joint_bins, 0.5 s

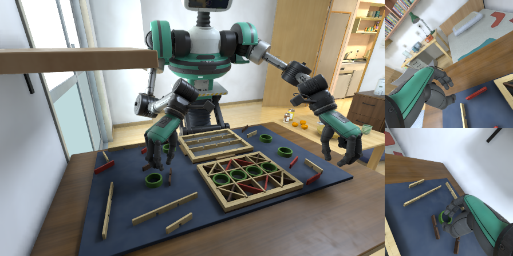R joints 30 16 -20 102 -17 -102 64, 547 -256 73, 5 -5 -100, 60 -80 7, 19, tips 15 30 124, 24 64 125, 7 64 125, -10 40 66, -22 39 59. L joints 63 38 -60 83 28 -70 60, 658 223 83, 8 2 -100, -95 -30 -8, 19, tips 15 -30 124, 23 -63 125, 6 -64 125, -10 -40 66, -21 -39 59. Torso joints 233. Base. Camera 1014 -281 384, -89 21 -40, 23 97 -1

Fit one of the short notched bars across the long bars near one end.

170 125 147 52 117 129 160 51 128 128 128 128 128 128 128 128 128 128 128 128 128 128 128 128 128 128 128 128 128 128 51 128 128 128 128 128 128 128 128 128 128 128 128 128 128 128 128 128 128 128
